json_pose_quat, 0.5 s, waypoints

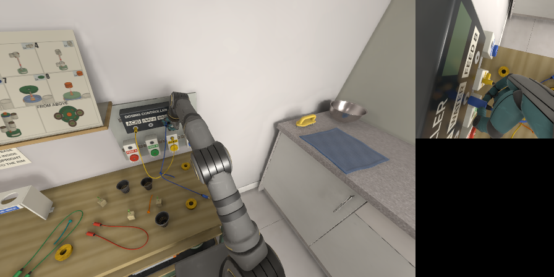R 679 114 301, 57 69 -45, -7 -50 -86, 2, tips 14 28 90, 15 48 91, 6 38 53. Base. Head -20 40. Camera 19 130 744, 72 -26 -64, -34 -94 0
{"arm": {"position": [0.679, 0.114, 0.301], "rotation": [0.467, -0.832, 0.176, -0.241], "gripper": 0.002, "thumb": [0.014, 0.028, 0.090], "index": [0.015, 0.048, 0.091], "middle": [0.006, 0.038, 0.053]}, "base": [0.000, 0.000, 0.000], "head": [-0.350, 0.697]}

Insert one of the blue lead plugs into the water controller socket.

{"arm": {"position": [0.689, 0.114, 0.300], "rotation": [0.467, -0.832, 0.175, -0.242], "gripper": 0.000, "thumb": [0.018, 0.048, 0.079], "index": [0.019, 0.029, 0.077]}}
